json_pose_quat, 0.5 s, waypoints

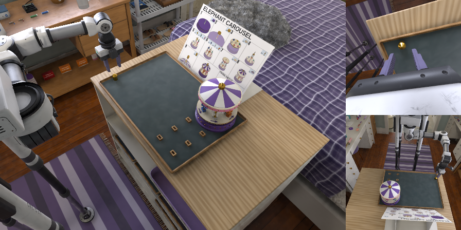R 586 358 90, 0 0 -100, 99 12 0, 46. Base. Camera 364 -550 858, 32 53 -79, 86 -51 0
{"arm": {"position": [0.586, 0.358, 0.090], "rotation": [0.000, 0.665, 0.747, -0.001], "gripper": 0.046}, "base": [0.000, 0.000, 0.000]}

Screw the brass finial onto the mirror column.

{"arm": {"position": [0.581, 0.364, 0.030], "rotation": [-0.001, 0.662, 0.749, -0.003]}}
